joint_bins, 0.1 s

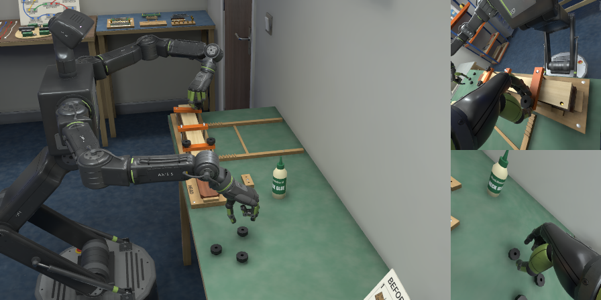R joints 88 79 -85 69 95 -57 -12, 511 -587 64, 0 -1 -100, 100 0 0, 26, tips 15 19 124, 15 75 126, 7 44 74, -10 40 66, -22 39 60. L joints 100 31 -99 64 136 -98 -101, 493 160 100, 1 0 -100, 72 69 0, 23, tips 10 -27 124, 25 -63 125, 7 -67 125, -9 -40 59, -21 -40 54. Torso joints 337. Base. Camera 234 -1685 916, 18 86 -48, 98 -20 0

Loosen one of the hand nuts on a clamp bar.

128 128 128 128 128 128 128 69 128 128 128 128 128 128 128 128 128 128 128 128 128 128 128 129 137 128 140 127 144 150 19 129 128 128 128 127 128 128 128 128 128 128 128 128 128 127 128 128 128 128
